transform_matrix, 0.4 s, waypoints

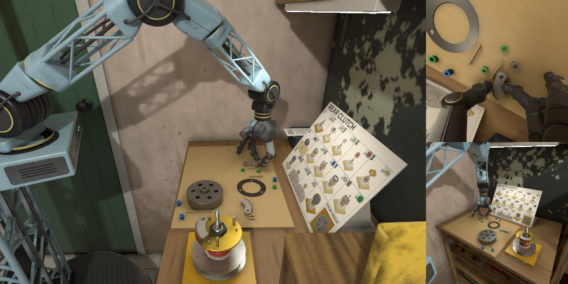R 806 -91 41, 1 1 -100, -16 99 0, 17, tips 0 -21 175, 30 103 173, 0 19 177, -30 106 172. Camera 329 -831 570, 31 83 -46, 93 -37 -4
matrix: -0.988 -0.156 0.012 0.806 -0.156 0.988 0.006 -0.091 -0.013 0.004 -1.000 0.041; gripper: 0.017; thumb: 0.000 -0.021 0.175; index: 0.030 0.103 0.173; middle: 0.000 0.019 0.177; ring: -0.030 0.106 0.172

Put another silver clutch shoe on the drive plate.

matrix: -0.988 -0.156 0.012 0.821 -0.156 0.988 0.007 -0.053 -0.013 0.005 -1.000 0.064; gripper: 0.002; thumb: 0.000 -0.010 0.171; index: 0.030 0.097 0.175; middle: 0.000 0.000 0.170; ring: -0.030 0.102 0.173
